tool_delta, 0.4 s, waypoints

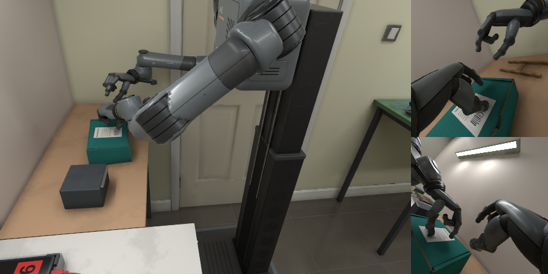R -356 463 1010, -38 64 -67, -39 -77 -51, 26, tips 17 17 124, 26 75 125, 6 44 75, -13 40 67. L -330 533 916, -19 91 37, 85 34 -41, 23, tips 17 -20 123, 26 -75 125, 6 -44 75, -13 -40 67. Base. Camera 626, 3 53 85, 100 -6 0

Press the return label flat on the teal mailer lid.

R499500500500500500499t500500500i500500500m500500500r500500500 L503494486500500500503t499503500i500500500m500500500r500500501 B500500500
